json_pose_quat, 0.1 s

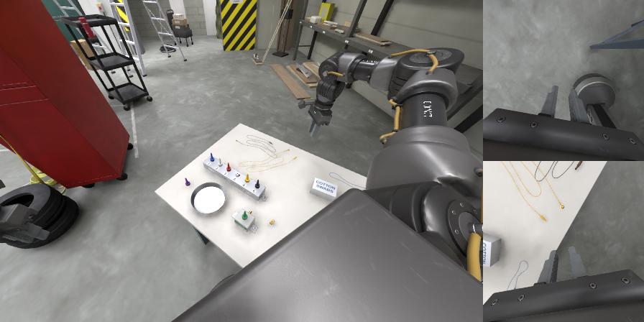R 459 -649 126, 0 0 -100, 89 -45 0, 22. L 530 355 142, 0 0 -100, -31 -95 0, 22. Base. Head -32 48. Camera 117 -42 599, 57 -35 -74, -53 -85 0
{"right": {"position": [0.459, -0.649, 0.126], "rotation": [0.001, -0.850, -0.526, 0.000], "gripper": 0.022}, "left": {"position": [0.530, 0.355, 0.142], "rotation": [0.000, 0.988, -0.155, 0.000], "gripper": 0.022}, "base": [0.000, 0.000, 0.000], "head": [-0.558, 0.837]}

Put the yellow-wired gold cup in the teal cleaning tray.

{"right": {"position": [0.479, -0.614, 0.096], "rotation": [0.002, -0.809, -0.588, 0.000]}, "base": [0.000, 0.000, 0.001]}
